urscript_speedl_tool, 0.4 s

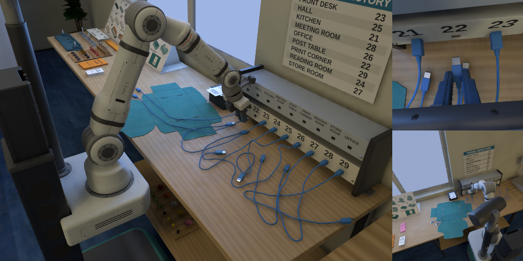R 190 675 1131, 34 91 22, 54 0 -84, 14. Base. Camera 745, 0 55 84, 100 0 0

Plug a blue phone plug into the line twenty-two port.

speedl(in_tool([0.022, 0.003, 0.013, 0.00, 0.00, 0.00]), a=5)
rq_move(255)
set_base([0.000, 0.000, 0.000])
